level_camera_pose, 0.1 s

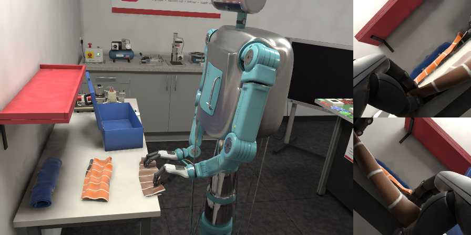R -73 778 1265, -69 69 -22, -66 -73 -21, 51, tips 15 15 125, 21 80 125, 4 80 125. L -35 748 1102, -66 74 -10, 73 67 11, 0, tips 15 -39 124, 21 -53 125, 5 -53 125. Base. Camera 768, 2 37 93, 100 -6 0
R482695566431569478434427479051t500500500i500500500m500500500 L491687526434574490573567511000t500500500i500500500m500500500 B500500500

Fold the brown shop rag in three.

R482695566431569479434428479049i500499501m500498500 Lt502484494i500511496m500506498
